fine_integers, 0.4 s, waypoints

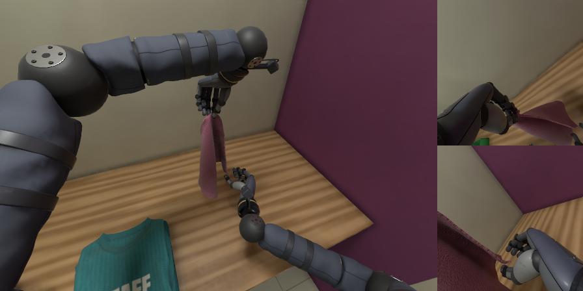R 554 -48 188, 74 63 -24, 64 -76 0, 28, tips 15 26 125, 21 68 125, 4 68 125, -12 69 122, -27 71 109. L 600 19 429, -12 23 -97, -89 -45 0, 0, tips 16 -36 124, 22 -51 126, 6 -50 126, -12 -47 122, -28 -49 109. Base. Head 0 41. Camera 134 0 701, 75 0 -66, 0 -100 0
55429,-4831,18778,-20580,-7535,-16064,2781,1512,2555,12454,2092,6847,12512,413,6824,12499,-1241,6894,12170,-2749,7136,10896,60005,1895,42921,-25487,15604,3323,0,1577,-3563,12424,2175,-5069,12580,563,-4992,12581,-1216,-4687,12195,-2797,-4899,10932,0,0,0,14,7192

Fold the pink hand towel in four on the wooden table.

57442,-3172,17828,-20604,-7523,-16059,2734,1513,2537,12378,2091,6797,12532,411,6779,12500,-1243,6888,12173,-2743,7121,10895,60007,1885,42922,-25485,15610,3331,0,2006,-7522,10320,1787,-2538,11265,493,-3820,11931,-1215,-4750,12174,-2786,-4923,10931,-1,0,-1,19,7192
